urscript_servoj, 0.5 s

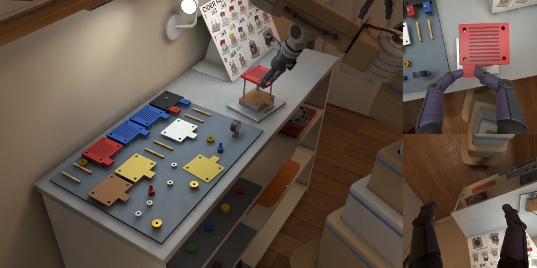R joints 133 10 -116 95 -69 39 84, 387 -133 267, 0 0 -100, 0 100 0, 126, tips 0 -74 146, 0 74 147. L joints 114 31 -121 123 -70 -18 -75, 421 268 133, 41 12 -91, 27 -96 0, 17, tips 0 15 145, 0 -18 145. Torso joints 500. Base. Camera -495 1073 871, 67 -41 -62, -52 -85 0
servoj([2.3141, 0.1717, -2.0165, 1.6645, -1.2022, 0.6773, 1.4583]) # right
rq_move(0) # right
set_thumb([0.000, -0.074, 0.146]) # right
set_index([0.000, 0.074, 0.147]) # right
servoj([1.9908, 0.5349, -2.1196, 2.1546, -1.2215, -0.3205, -1.3051]) # left
rq_move(222) # left
set_thumb([0.000, 0.015, 0.145]) # left
set_index([0.000, -0.018, 0.145]) # left
set_torso([0.500])
set_base([0.000, 0.000, 0.0000])

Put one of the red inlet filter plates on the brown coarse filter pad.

servoj([1.8422, 0.5170, -2.1649, 2.0858, -1.1532, -0.4633, -1.3490]) # left
rq_move(251) # left
set_thumb([0.000, -0.019, 0.124]) # left
set_index([0.000, 0.031, 0.109]) # left
set_base([0.000, 0.000, 0.0004])
